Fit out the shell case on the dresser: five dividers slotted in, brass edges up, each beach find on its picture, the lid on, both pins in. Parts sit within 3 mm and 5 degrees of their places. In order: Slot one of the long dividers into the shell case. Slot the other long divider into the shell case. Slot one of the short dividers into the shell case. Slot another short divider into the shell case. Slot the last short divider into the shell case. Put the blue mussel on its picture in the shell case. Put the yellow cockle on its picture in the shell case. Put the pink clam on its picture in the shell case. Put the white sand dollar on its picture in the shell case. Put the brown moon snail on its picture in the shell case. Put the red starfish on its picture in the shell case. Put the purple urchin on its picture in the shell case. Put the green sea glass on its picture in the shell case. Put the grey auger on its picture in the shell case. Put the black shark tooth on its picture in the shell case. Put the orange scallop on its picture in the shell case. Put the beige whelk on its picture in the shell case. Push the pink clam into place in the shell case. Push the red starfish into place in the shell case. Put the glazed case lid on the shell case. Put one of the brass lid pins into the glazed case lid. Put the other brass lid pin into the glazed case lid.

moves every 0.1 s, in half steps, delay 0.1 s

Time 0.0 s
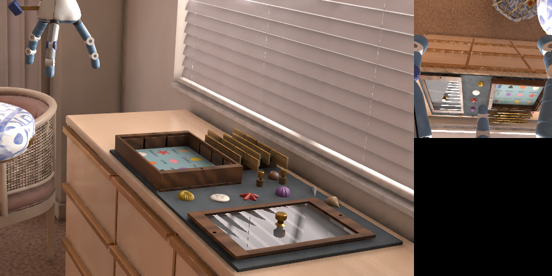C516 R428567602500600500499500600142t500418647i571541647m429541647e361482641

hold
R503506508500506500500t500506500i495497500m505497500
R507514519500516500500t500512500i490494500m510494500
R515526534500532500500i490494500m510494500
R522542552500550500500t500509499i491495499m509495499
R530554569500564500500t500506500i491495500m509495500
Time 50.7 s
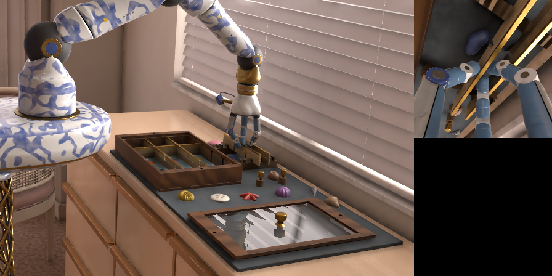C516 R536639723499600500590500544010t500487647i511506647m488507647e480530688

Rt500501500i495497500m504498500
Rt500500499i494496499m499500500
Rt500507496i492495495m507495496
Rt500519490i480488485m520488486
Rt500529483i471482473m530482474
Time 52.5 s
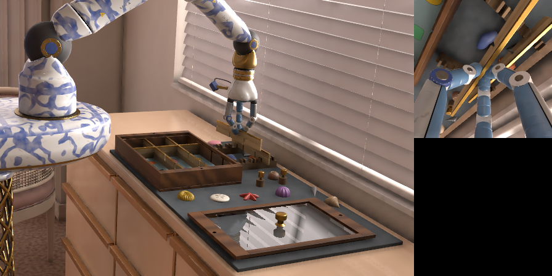C516 R531628720499600500580500560000t500490646i504505646m494505645e475520684

R432500466500436504500
R431500468500434504500
R431500468500434504500
R432500466500436504500
R432500466500436504500
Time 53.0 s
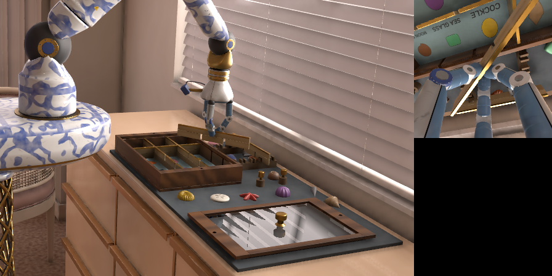C516 R512628711497600500531501595000t500490646i504505646m494505645e469509674

R432500466500436504500
R434500467500436504500
R437500470502440505500
R447500475502452505500
R464498483500466504500
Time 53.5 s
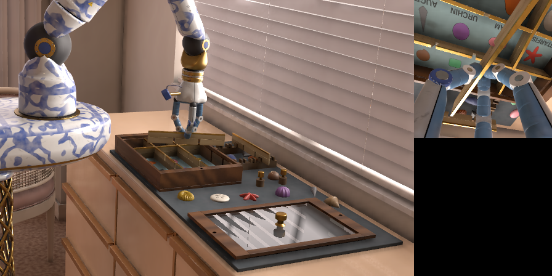C516 R494628702495600498471500596000t500490646i504505646m494505645e463502666

R482500492499482502500
hold
hold
hold
R503502488
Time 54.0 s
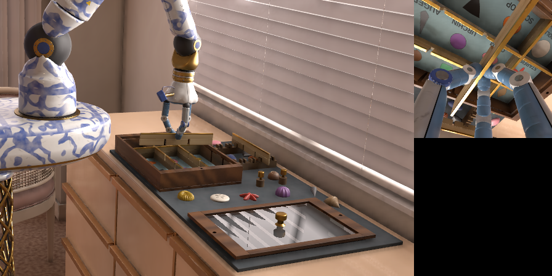C516 R489628699494600498456500590000t500490646i504505646m494505645e461500664

R506506478499498502500
R505510485
R504514495497500501500
R502512501497500501500
R501508503
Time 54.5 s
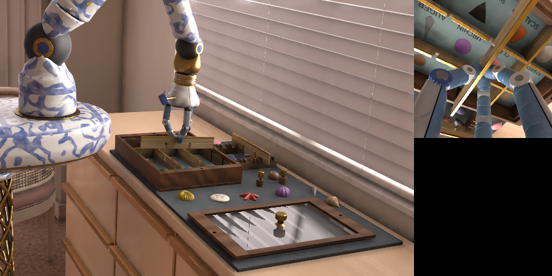C516 R490630696493600497455500589000t500490646i504505646m494505645e463502663

R500508500
R501508498
R498508499
R500506500
R502502501
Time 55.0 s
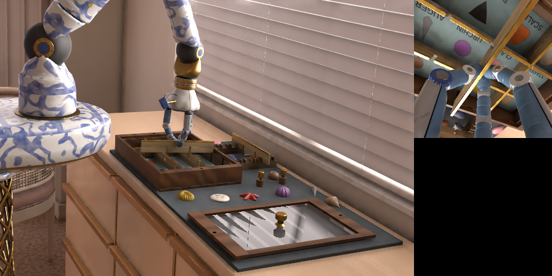C516 R490633696493600496455500589000t500490646i504505646m494505645e465503664

R505500503
R504502502502500496500
R500506500503500493500
R499506502503500493500
R499504502503500495500
